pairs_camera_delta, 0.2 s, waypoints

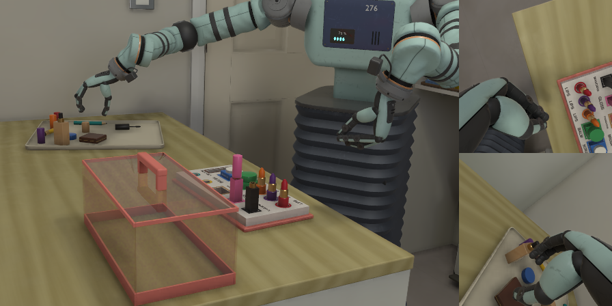R -358 -114 1444, -19 91 36, -98 -18 -6, 45, tips 13 10 105, 20 68 105, 5 68 105. L 212 -30 1024, -77 30 56, -37 -93 -1, 0, tips 10 -35 103, 18 -40 105, 3 -42 105. Base. Camera 1195, 4 -96 -27

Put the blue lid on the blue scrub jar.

R: position x=-68 y=-11 z=+48 rotation rx=-5.8 ry=+15.3 rz=-2.6 grip=-1 thumb thumb_x=+0 thumb_y=-1 thumb_z=-1 index index_x=+0 index_y=+0 index_z=+0 middle middle_x=+0 middle_y=+0 middle_z=+0 | L: position x=+0 y=+1 z=+0 rotation rx=+0.1 ry=+0.0 rz=+0.0 thumb thumb_x=+2 thumb_y=-3 thumb_z=+0 index index_x=-1 index_y=+1 index_z=-1 middle middle_x=+0 middle_y=+1 middle_z=-1 | base forward=+0 left=+0 turn_left=+0.0
